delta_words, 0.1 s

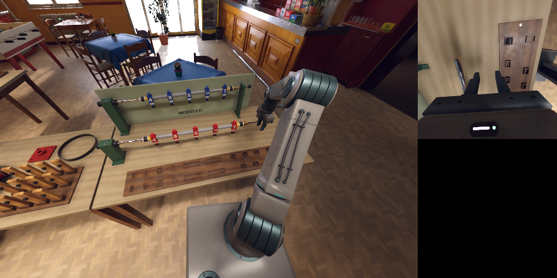R 320 606 618, -1 100 0, 22 0 -98, 35. Base. Camera 765, 0 76 65, 100 0 0

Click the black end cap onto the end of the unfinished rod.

R right 32 down 36 near 27 tipaway 0 B500500500
